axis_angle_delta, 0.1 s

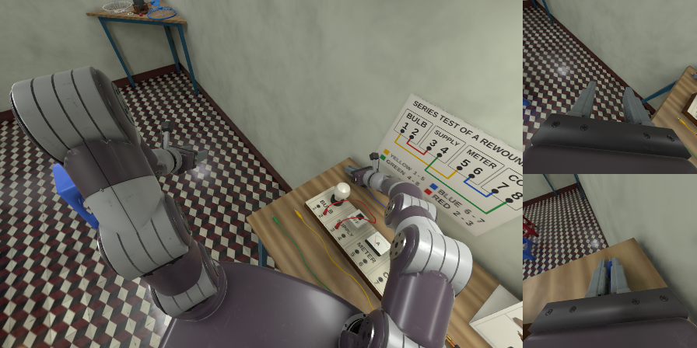R 707 -161 18, 66 51 -55, 61 -79 -1, 11. L 415 376 249, 80 -1 -61, -1 -100 0, 50. Base. Camera 14 23 779, 58 18 -80, 31 -95 0

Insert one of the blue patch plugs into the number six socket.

right position: 0.1 0.0 0.0; gripper: 0.0
left rotation: -0.32 0.95 0.02 0.1
base: 0.0 0.0 0.0
